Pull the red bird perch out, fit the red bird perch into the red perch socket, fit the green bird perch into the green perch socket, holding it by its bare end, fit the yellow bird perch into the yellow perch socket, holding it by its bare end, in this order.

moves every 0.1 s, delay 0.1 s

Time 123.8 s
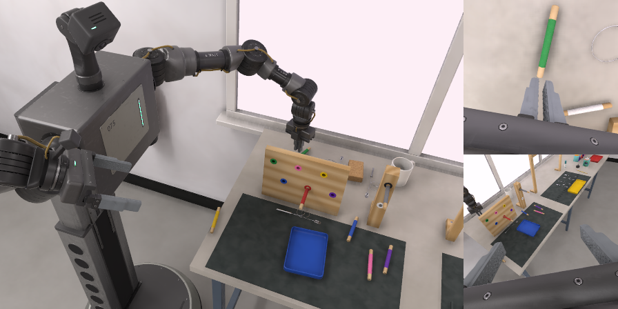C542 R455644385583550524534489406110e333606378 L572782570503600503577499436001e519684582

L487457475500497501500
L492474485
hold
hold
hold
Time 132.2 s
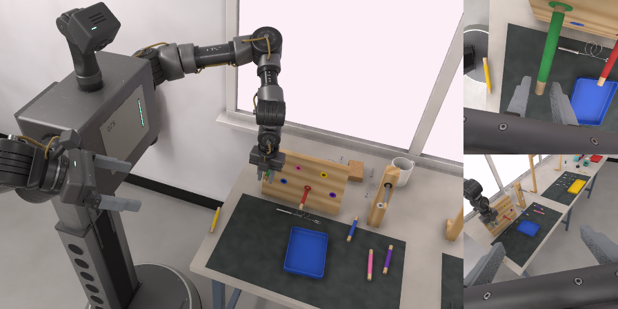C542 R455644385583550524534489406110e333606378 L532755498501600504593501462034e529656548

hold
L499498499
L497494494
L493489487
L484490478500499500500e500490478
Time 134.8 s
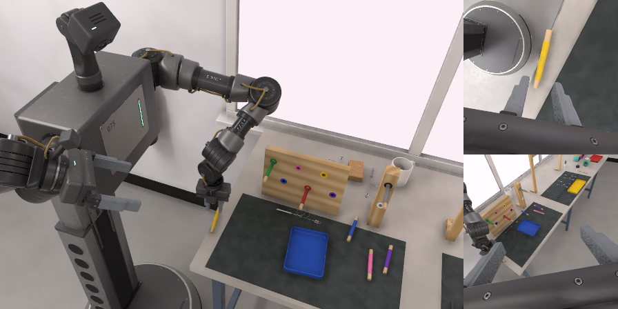C542 R455643385583550524534489406110e332606378 L487782485500600504598500479034e527683517

L495537478
L498532490
L500524501
L501515506
L501507504
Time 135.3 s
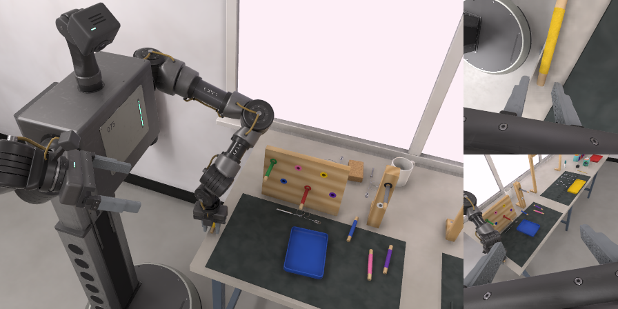C542 R455644385583550524534489406110e332606378 L485799477501600504598500479034e522697510

hold
hold
L499500500500500500466
hold
L500500501
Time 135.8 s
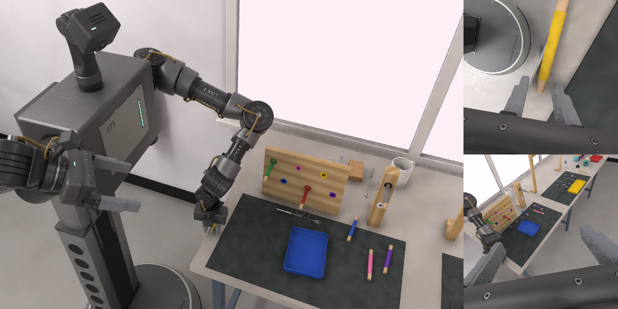C542 R455644385583550524534489406110e332607378 L485801477501600504598500479034e522698511

hold
hold
hold
hold
hold
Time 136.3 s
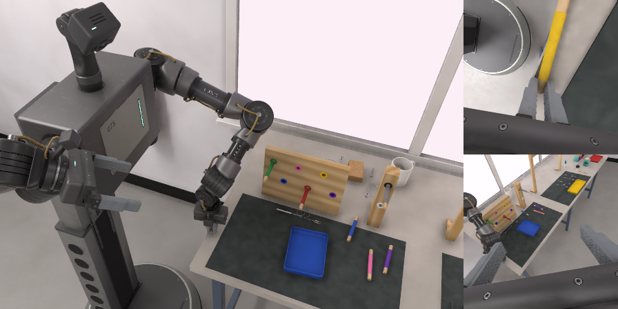C542 R455644385583550524534489406110e332607378 L485801478501600504598500479011e522698511

hold
L505492499e503489498
L511483497
L519473495
L526469497500501500500
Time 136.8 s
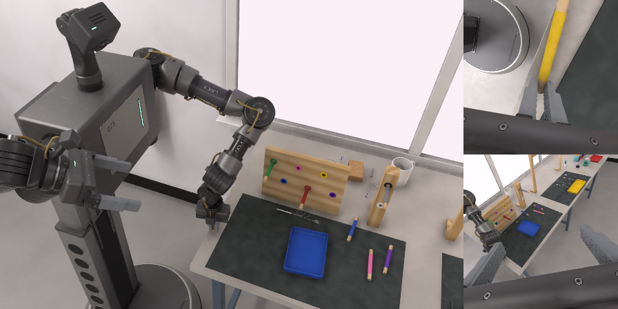C542 R455644385583550524534489406110e332606378 L488796477501600503598500479011e523695511

L534467501500502500500
L540467504500502500500
L544468506500502500500
L546468506500502500500e508465523
L547470505500503500500e506467518
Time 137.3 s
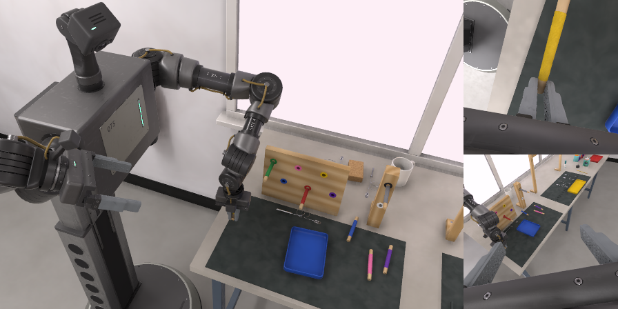C542 R455644385583550524534489406110e332607378 L507780478501600503597500476011e528679520

L549471503500503500500
L549473501500503500500
L550474500
L551477498500502500500
L552479496500503500500e498482493
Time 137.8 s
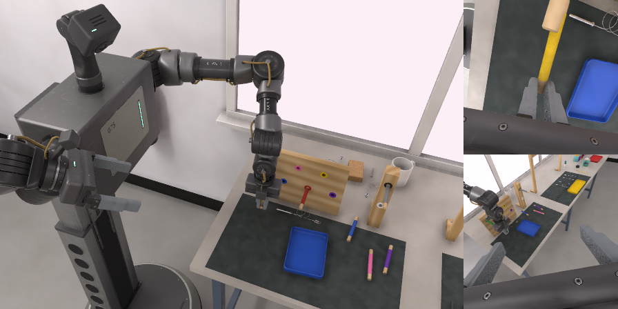C542 R455643385583550524534489406110e332607378 L531766479501600503596500472011e530665528

L553481494501504499500e498487487
L554482491500504499500e497491481
L553486489500503499500e495496473
L552489488500503499500
L548491492500503499500
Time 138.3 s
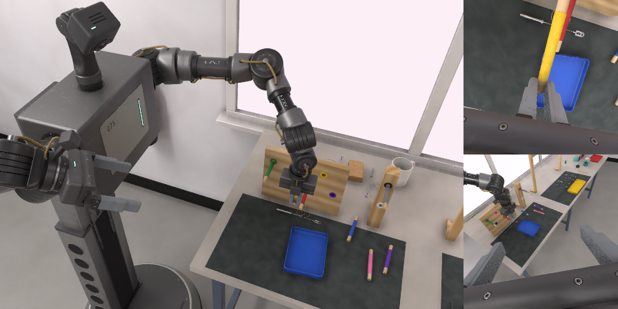C542 R455644385583550524534489406110e333606378 L558758474501600504594500466011e529659521

L541493498e494515473
L527497507500501499500
L514500513
L505500511
L501500506
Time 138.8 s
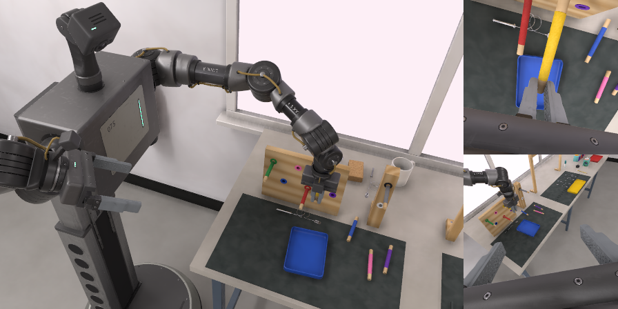C542 R455644385583550524534489406110e332606378 L573755476502600504593500463011e527664511

hold
hold
hold
hold
L500500503500500501500
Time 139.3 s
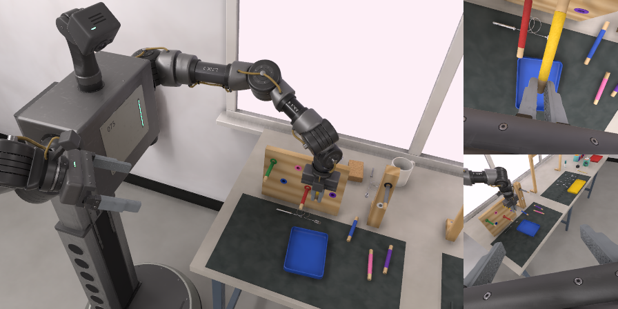C542 R455644385583550524534489406110e332606378 L573755476502600504593499463011e527663512

L501499506
L502499507
L503499506501500500500
L502500504
hold
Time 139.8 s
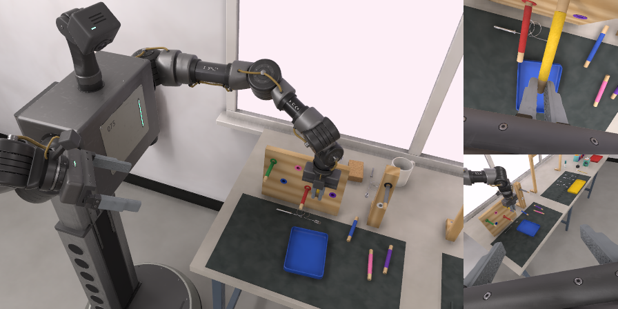C542 R455644385583550524534489406110e332606378 L574755479501600504593500463011e527663513

hold
hold
L501500503
L502500506
L503499508
L503499508
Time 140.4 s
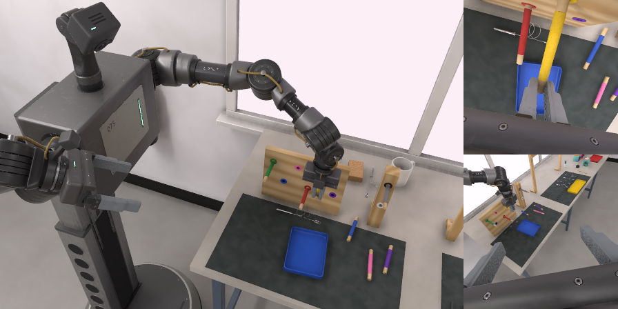C542 R455644385583550524534489406110e332606378 L574755480501600504593500463011e527664513

L502500507
L501500504
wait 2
L500500501
L500500500500500500523
hold
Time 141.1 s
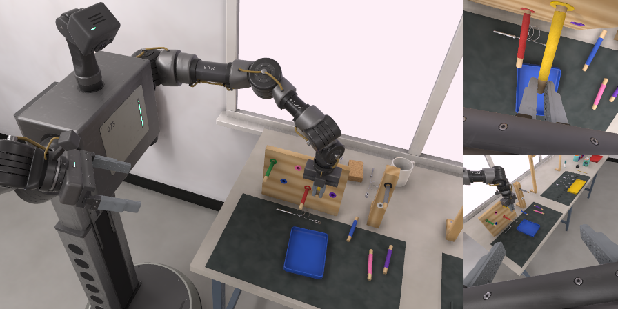C542 R455644385583550524534489406110e332606378 L575755481501600504593500463011e528663515

hold
hold
L499499498
L497493493
L494485486
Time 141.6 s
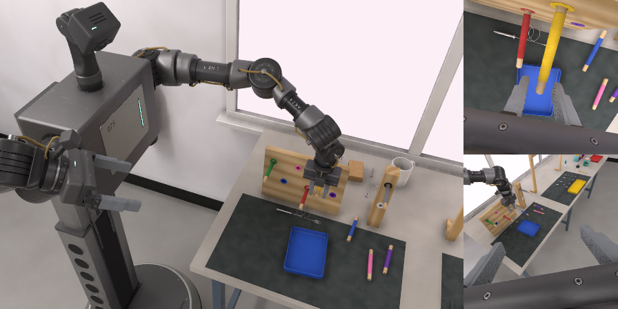C542 R455644385583550524534489406110e333606378 L575755481501600504593501463034e528663515

L491476477
L488470469
L486467464
L486467464
L488474471
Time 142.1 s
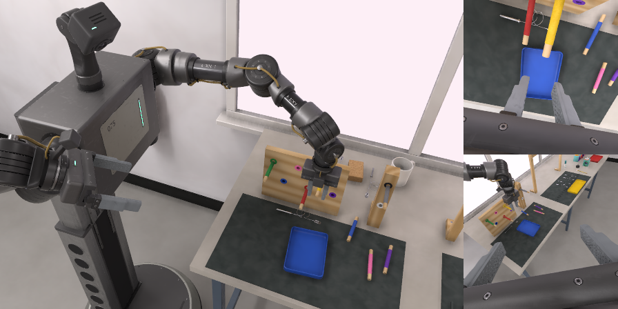C542 R455644385583550524534489406110e332606378 L570743470501600504593500463034e525657507

L492481480
L496490490
L499496497
hold
hold
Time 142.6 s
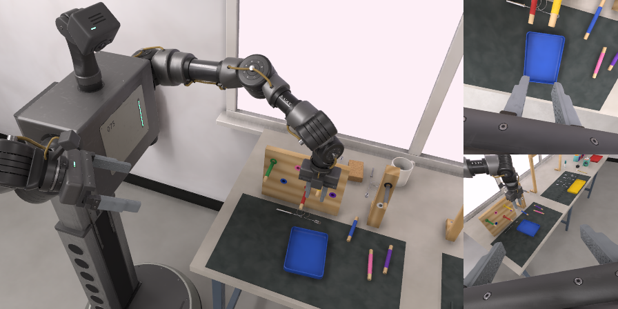C542 R455644385583550524534489406110e332606378 L566735460501600504593500463034e521652499

hold
hold
hold
hold
hold
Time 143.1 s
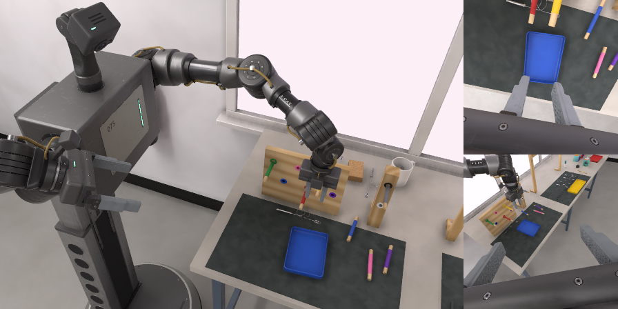C542 R455644385583550524534489406110e332606378 L566735460501600504593500463034e521653499

hold
hold
hold
hold
hold
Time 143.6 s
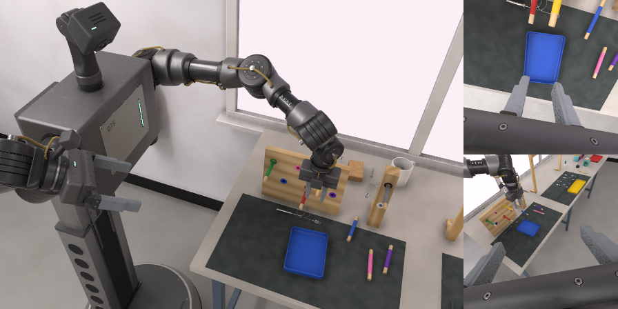C542 R455644385583550524534489406110e332606378 L566735460501600504593500463034e521653499

hold
hold
hold
hold
hold
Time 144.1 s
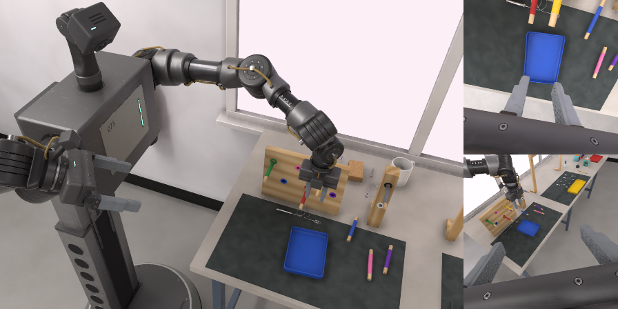C542 R455644385583550524534489406110e332606378 L566735460501600504593500463034e521653499

done
